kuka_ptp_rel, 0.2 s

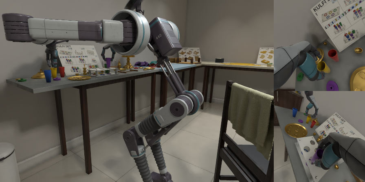R joints 144 62 -104 137 72 -56 47, 580 -116 962, 2 3 -100, 81 58 3, 32, tips 21 32 153, 34 84 155, 8 83 154. L joints 124 64 -88 112 65 -65 47, 770 286 927, 0 0 -100, -99 11 0, 57, tips 21 -19 153, 34 -97 154, 9 -96 154. Torso joints 326. Base. Camera -550 932 1047, 60 -77 -24, -79 -61 0

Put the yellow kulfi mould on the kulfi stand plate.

R: PTP_REL {A1 -2.23, A2 0.00, A3 -0.58, A4 0.21, A5 -3.13, A6 0.76, A7 0.98}
R: GRIP(16.3)
L: PTP_REL {A1 -1.47, A2 0.07, A3 -0.22, A4 0.05, A5 -1.41, A6 1.10, A7 0.56}
L: GRIP(53.1)
L: SET_thumb({thumb_x 0.0, thumb_y -4.3, thumb_z 0.0})
L: SET_index({index_x 0.0, index_y 3.7, index_z 0.0})
L: SET_middle({middle_x 0.0, middle_y 3.1, middle_z 0.0})
